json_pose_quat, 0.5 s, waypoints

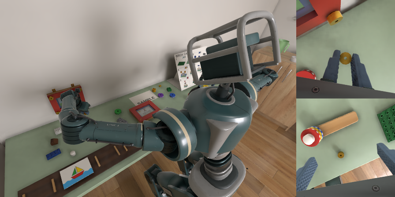R 302 -398 136, 0 0 -100, -29 -96 0, 110. L 591 394 55, 30 -27 -92, -68 -74 0, 21. Base. Camera -154 478 726, 61 -47 -64, -58 -81 5
{"right": {"position": [0.302, -0.398, 0.136], "rotation": [0.002, -0.989, 0.149, 0.000], "gripper": 0.110}, "left": {"position": [0.591, 0.394, 0.055], "rotation": [0.073, 0.912, -0.355, 0.191], "gripper": 0.021}, "base": [0.000, 0.000, 0.000]}

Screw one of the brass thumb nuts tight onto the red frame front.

{"left": {"position": [0.537, 0.297, 0.105], "rotation": [0.096, 0.850, -0.492, 0.165], "gripper": 0.019}, "base": [-0.001, 0.000, 0.000]}
